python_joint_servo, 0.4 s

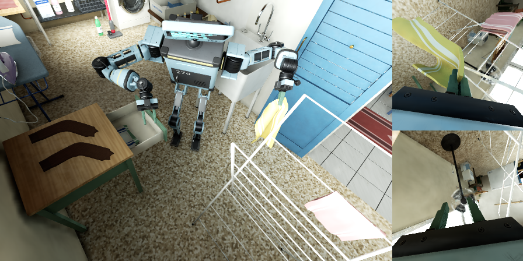R joints 98 55 -78 134 22 -59 67, 538 -135 968, 82 38 -43, -42 91 0, 43. L joints 117 132 -65 132 104 -57 -81, 315 534 1084, 75 1 -66, 66 10 74, 3. Torso joints 379. Base. Camera 1144 152 1806, -59 -3 -81, -19 98 10
right.servo_j([1.714, 0.959, -1.359, 2.340, 0.376, -1.029, 1.173])
right.gripper.move(0.043)
left.servo_j([2.035, 2.312, -1.139, 2.309, 1.815, -1.000, -1.408])
left.gripper.move(0.003)
torso.move(0.379)
base.move(0.000, 0.000, 0.000)

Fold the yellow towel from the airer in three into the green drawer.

right.servo_j([1.715, 0.959, -1.359, 2.340, 0.377, -1.029, 1.172])
left.servo_j([1.992, 2.186, -1.133, 2.380, 1.824, -0.940, -1.476])
left.gripper.move(0.000)
